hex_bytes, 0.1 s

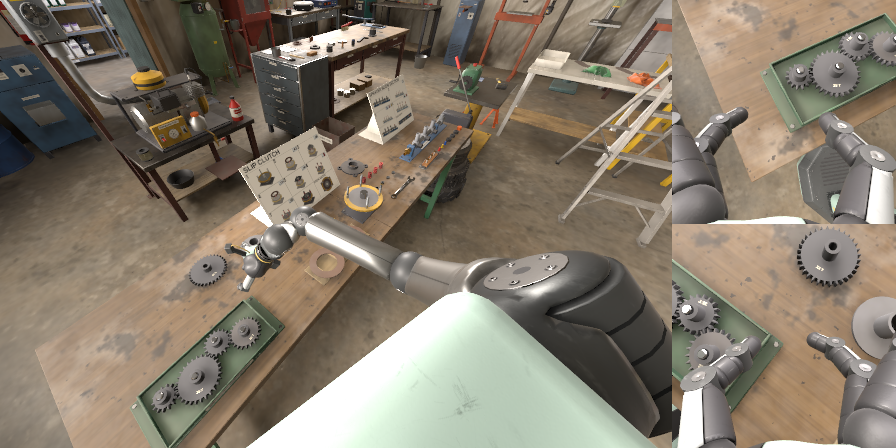R -282 660 370, -61 80 1, -4 -5 100, 46, tips 0 -32 144, 23 103 129, 0 31 146, -23 103 129. L -422 623 -58, -29 72 63, 93 5 37, 72, tips 0 45 145, 23 -103 129, 0 -44 147, -23 -102 130. Base. Camera 799, 0 75 66, 100 0 0

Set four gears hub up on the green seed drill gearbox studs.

done
